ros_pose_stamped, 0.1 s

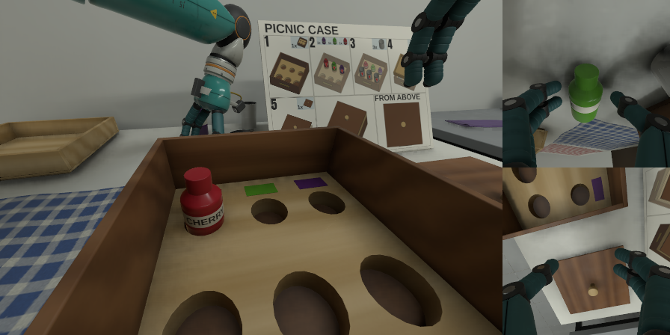R 379 -199 980, 0 0 -100, 100 1 0, 73, tips 0 -46 146, 12 45 147, -12 45 146. L 540 112 828, -27 33 -90, -77 -64 0, 65, tips 0 41 146, 12 -40 147, -12 -41 147. Base. Head 0 30. Camera 193 0 987, 87 0 -50, 0 -100 0
right_pose: {position: {x: 0.3790, y: -0.1989, z: 0.9795}, orientation: {x: -0.705, y: -0.709, z: -0.003, w: 0.001}}
right_gripper: {position: 0.0732}
right_thumb: {thumb_x: 0.0000, thumb_y: -0.0456, thumb_z: 0.1457}
right_index: {index_x: 0.0115, index_y: 0.0449, index_z: 0.1468}
right_middle: {middle_x: -0.0115, middle_y: 0.0445, middle_z: 0.1464}
left_pose: {position: {x: 0.5402, y: 0.1123, z: 0.8281}, orientation: {x: -0.884, y: 0.413, z: 0.197, w: 0.093}}
left_gripper: {position: 0.0645}
left_thumb: {thumb_x: 0.0000, thumb_y: 0.0411, thumb_z: 0.1456}
left_index: {index_x: 0.0115, index_y: -0.0404, index_z: 0.1468}
left_middle: {middle_x: -0.0115, middle_y: -0.0406, middle_z: 0.1470}
base: {forward: 0.0000, left: 0.0000, turn_left: 0.000}
head: {pan: 0.000, tilt: 0.523}

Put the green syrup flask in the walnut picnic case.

right_pose: {position: {x: 0.3789, y: -0.1990, z: 0.9797}, orientation: {x: -0.705, y: -0.709, z: -0.003, w: 0.000}}
right_gripper: {position: 0.0736}
right_thumb: {thumb_x: 0.0000, thumb_y: -0.0457, thumb_z: 0.1456}
right_index: {index_x: 0.0115, index_y: 0.0453, index_z: 0.1468}
right_middle: {middle_x: -0.0115, middle_y: 0.0452, middle_z: 0.1463}
left_pose: {position: {x: 0.5402, y: 0.1119, z: 0.8281}, orientation: {x: -0.885, y: 0.413, z: 0.195, w: 0.094}}
left_gripper: {position: 0.0619}
left_thumb: {thumb_x: 0.0000, thumb_y: 0.0390, thumb_z: 0.1456}
left_index: {index_x: 0.0115, index_y: -0.0382, index_z: 0.1468}
left_middle: {middle_x: -0.0115, middle_y: -0.0384, middle_z: 0.1470}
base: {forward: 0.0000, left: 0.0002, turn_left: 0.000}
